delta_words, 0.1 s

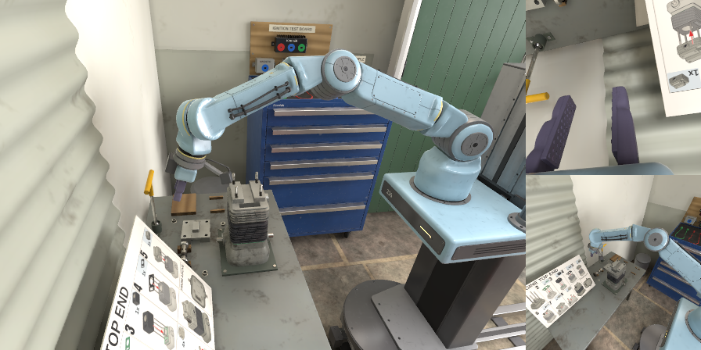R -177 416 596, -33 94 -6, 18 0 -98, 37. Camera 691, 2 51 86, 100 -5 0

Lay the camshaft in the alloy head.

R down 8 close 18
